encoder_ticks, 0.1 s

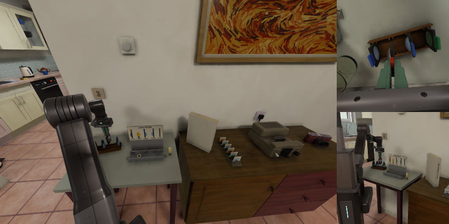R joints 10 49 54 0 77 -152, 673 -174 154, 0 0 -100, 61 79 0, 5. Torso joints 445. Base. Camera -100 -63 679, 64 -60 -47, -68 -73 0
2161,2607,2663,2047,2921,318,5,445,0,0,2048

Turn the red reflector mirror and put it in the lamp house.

2167,2581,2659,2047,2952,556,0,445,0,0,2048
